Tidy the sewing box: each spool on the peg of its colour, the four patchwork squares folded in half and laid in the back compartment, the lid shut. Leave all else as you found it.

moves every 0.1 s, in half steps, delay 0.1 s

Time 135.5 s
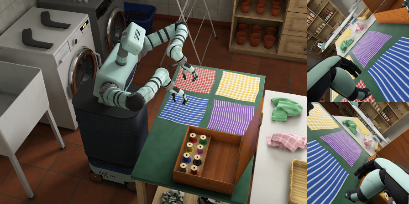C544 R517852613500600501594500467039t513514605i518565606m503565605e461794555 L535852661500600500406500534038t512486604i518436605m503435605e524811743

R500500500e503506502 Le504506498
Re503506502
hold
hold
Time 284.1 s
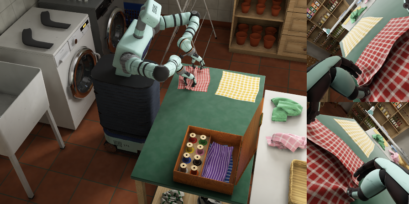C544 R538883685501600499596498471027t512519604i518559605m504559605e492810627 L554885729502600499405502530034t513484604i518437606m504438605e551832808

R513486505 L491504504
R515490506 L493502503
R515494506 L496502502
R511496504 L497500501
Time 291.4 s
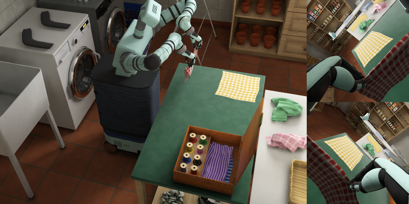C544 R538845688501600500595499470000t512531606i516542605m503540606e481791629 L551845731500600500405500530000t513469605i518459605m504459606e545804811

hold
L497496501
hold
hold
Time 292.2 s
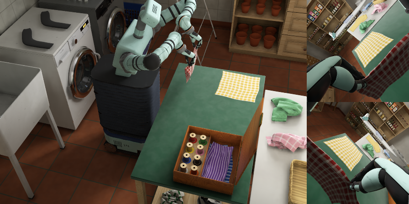C544 R538844688501600500595499470000t512531606i516542605m503540606e480791629 L551844731500600500405500530000t513469605i518459605m504459606e544804811

hold
hold
hold
hold
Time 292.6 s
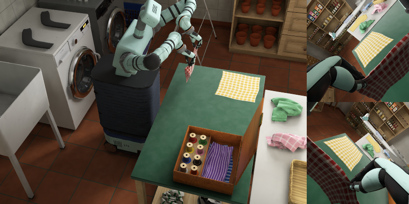C544 R538844688501600500595499470000t512531606i515542605m503540606e480791629 L551844731500600500405500530000t513469605i518459605m504459606e544804811

hold
hold
hold
hold
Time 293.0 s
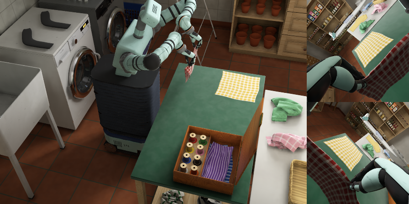C544 R538844688501600500595499470000t512531606i516542605m503540606e480791629 L551844731500600500405500530000t513469605i518459605m504459606e544804811

hold
hold
hold
hold
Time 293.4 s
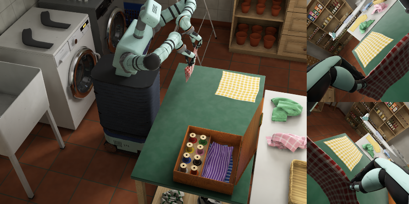C544 R538844688501600500595499470000t512531606i516542605m503540606e480791629 L551844731500600500405500530000t513469605i518459605m504459606e544804811

hold
B500497500
B501492500
B502485500
B502479500
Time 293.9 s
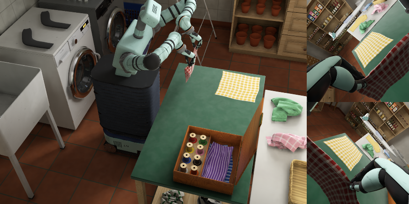C544 R538844687501600500595499470000t512531606i515542605m503540606e480791627 L551844730500600500405500530000t513469605i518459605m504459606e544804809

B502472500
L497496498500500500500 B503466500
L497496498 B504460500
B504454500
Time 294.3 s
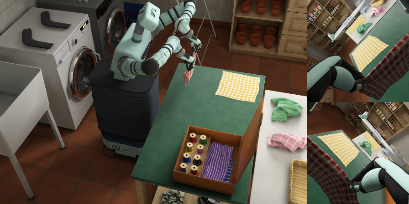C544 R535844675501600500595499470000t512531606i516542605m503540606e477791615 L549844718500600500405500530000t513469605i518459605m504459606e542804798

B505450500
B506445500
B506441501
B506438501
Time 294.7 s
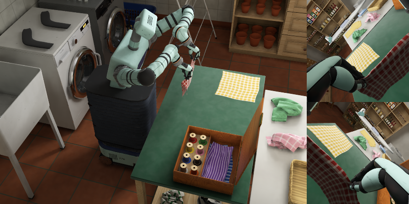C544 R531844653501600500595499470000t512531606i516542605m503540606e473791593 L544844696500600500405500530000t513469605i518459605m504459606e537804776

B506435500
B506432500
B506431500
B506430500
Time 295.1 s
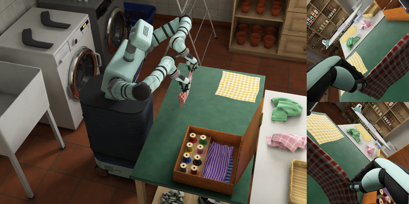C544 R525844625501600500595499470000t512531606i516542605m503540606e467791565 L538844667500600500404500529000t513469605i518459605m504459606e531804747

B507430500
B507430500
B506431500
B506432500
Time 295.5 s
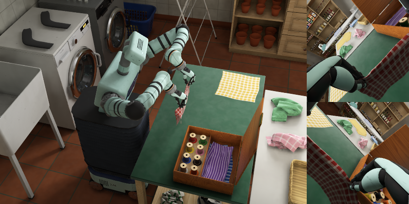C544 R519844593501600500595499470000t512531606i515542605m503540606e461791534 L532844636500600500404500529000t513469605i518459605m504459606e525804717

B506435500
B506438500
B506442501
B506446501
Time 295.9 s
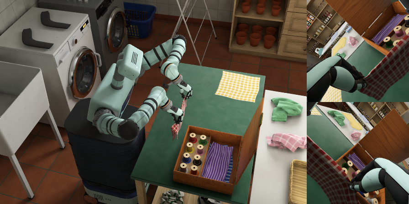C544 R512844564501600500595499470000t512531606i516542605m503540606e455791505 L526844607500600500404500529000t513469605i518459605m504459606e519804688

B505450500
B504455500
B503460500
B503466500
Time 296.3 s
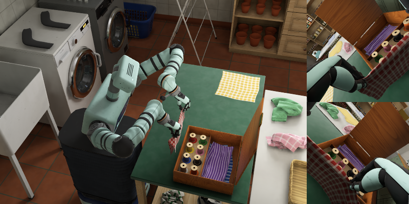C544 R508844542501600500595499470000t512531606i516542605m503540606e451791483 L522844585500600500404500529000t513469605i518459605m504459606e514804666

B503472500
B502479500
B501486500
B501492500
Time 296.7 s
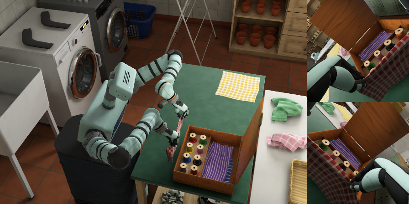C544 R506844529501600500595499470000t512531606i516542605m503540606e448791470 L519844572500600501404500529000t513469605i518459605m504459606e512804653

hold
hold
hold
hold
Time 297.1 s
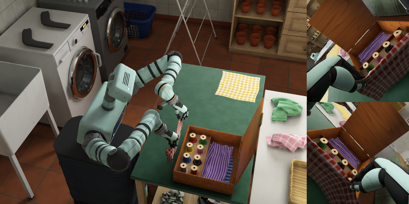C544 R505844528501600500595499470000t512531606i516542605m503540606e448791468 L519844571500600500404500529000t513469605i518459605m504459606e511804651

hold
hold
hold
hold
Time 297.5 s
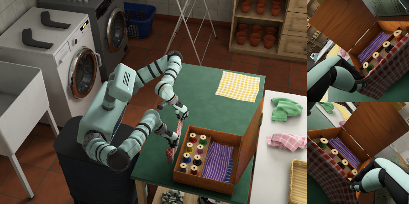C544 R505844528501600500595499470000t512531606i515542605m503540606e448791468 L519844570500600500404500529000t513469605i518459605m504459606e511804651

hold
hold
hold
hold
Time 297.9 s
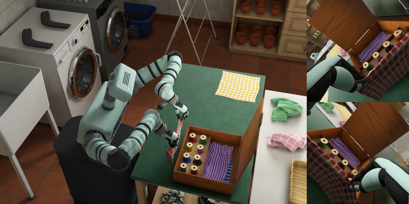C544 R505844528501600500595499470000t512531606i516542605m503540606e448791468 L519844571500600500404500529000t513469605i518459605m504459606e511804651

hold
R511494493 L511494493499500497500
R525490485499500497500 L527490486
R533492480498500496500 L534492483498500496500
R536494479498500496500 L535494481499502495500
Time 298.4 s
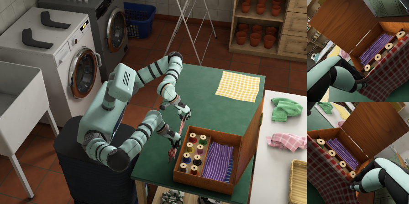C544 R509843526502600500595498470000t512531606i516542605m503540606e448791468 L523843568501600500404501529000t513469605i518459605m504459606e512805650

R537496480499500495500 L536496482499502495500
R539498481498500492500 L539498481497500493500
R542500481498500492500 L541502482498500492500
R543504482497500493500 L543506482498500492500
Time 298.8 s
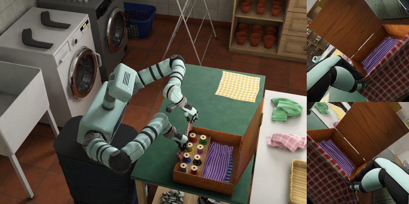C544 R519843521506600498595494470000t512531606i516542605m503540606e450793468 L532843564505600499405505530000t513469605i518459605m504459606e514808647

R543506482497500493500 L545506483496500491500
R545506483498500492500 L547506484496500491500
R548508482497500489500 L548508482496500491500
R548508482497500486500 L548508482495500488500
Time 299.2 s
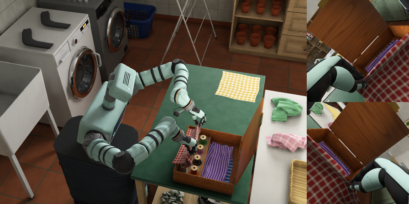C544 R530845517510599496595489470000t512531606i516542605m503540606e453796468 L543845560511599497405511530000t513470605i518459605m504459606e516813643

R548508482497500486500 L550510483495500488500
R549512485495500488500 L549512485497500486500
R546516485495500488500 L545516487497500486500
R541520485497500486500 L542520488495500488500
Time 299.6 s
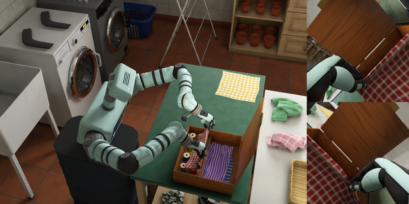C544 R541848513519598493594480471000t512531606i516542605m503539606e457800469 L555848556519598494407520529000t513470605i518459605m504459606e518818640

R538530487498500487500 L538528487495500488500
R534538490498500487500 L535538488497500486500
R531542491495500488500 L531542491497500486500
R530544492497500489500 L528544491495500488500
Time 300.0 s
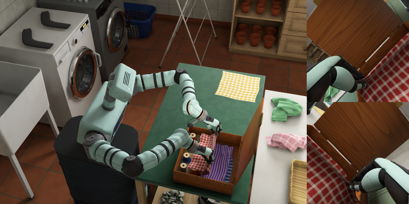C544 R550856509527596491591471471000t512531606i516542605m503539606e461806470 L564855553528596492409529529000t513470605i518460605m504459606e520825638

R526544492498500492500 L525546494
R522544494 L524546495498500496500
R520542493499500497500 L523542493
R523540493 L523540493499500497500
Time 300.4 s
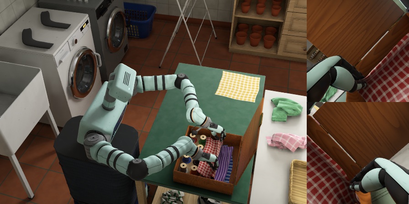C544 R557866508531594490590467472000t512531606i516542605m503539606e466813471 L570866551532594490410533528000t513470605i518460605m504459606e520833636

R524536491499500497500 L525538494499500497500
R526532492 L527532493
R528528491 L528528491
R528526491 L528524491
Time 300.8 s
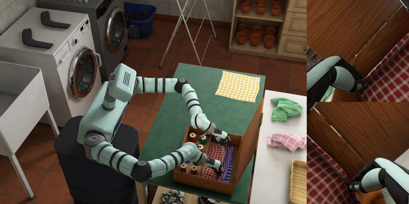C544 R563875506532594490590466472000t512531606i516542605m503539606e469819473 L577875549532594490410534528000t513470605i518460605m504459606e520839633

R528520491 L528520491
R526514492 L527514493
R515504495 L514504497
R504498498 L502498501
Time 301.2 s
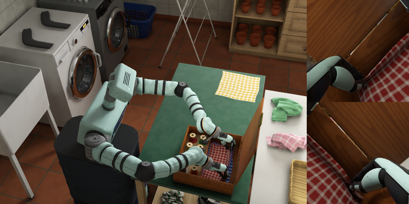C544 R570880504532594490590466472000t512531606i516542605m503539606e473824476 L583880547532594490410534528000t513470605i518460605m504459606e520842628

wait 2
L497496501
hold
Lt502478491
R497498501499500497500t502518493i501492497m501497497 L500498500499500497500t501484494i499507497m499503497
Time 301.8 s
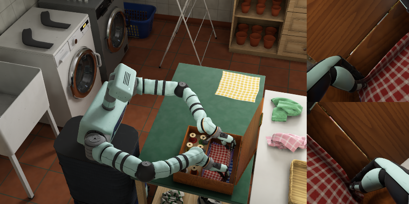C544 R570880504533594490590466472000t512531606i516542605m503539606e473825476 L583880547533594490410534528000t513470605i518460605m504459606e520842628

R500500500t501505497i502504500m501507499 L500500500t500496498i500495500m499494499
R500500500499500497500t501496498i502513501m500515500 L499500502499500497500t500504499i500487501m499487500
Rt500494499i501511500m500514500 Lt499506500i499490500m500488500
R497494501t500492500i501512499m500510500 L497496501t500507500i499487499m500491500
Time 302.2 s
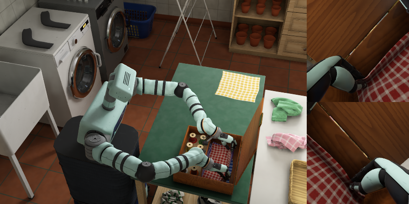C544 R570880503534593489589464472001t513532604i517544606m503546605e473826476 L584880546534593489411536528001t513469604i518456606m503454605e520842628

Rt500496500i500505499m500503499 L497494501t500504500i500493499m500497500
R497492501i500502500 L497490501t500501500i500497500
R500488500m500499500 L500486500
R500484500 L500484500
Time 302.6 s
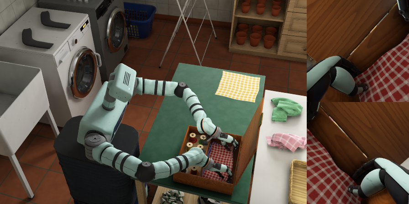C544 R570880503534593489589464472017t513525604i518554605m503554605e473825476 L584879546534593489411536528017t513475604i518446605m503446605e520842628

R500482500 L500482500
R501480498 L500480500
R500476500 L500478500
R496476502501500503500 L497476501501500503500e501484494
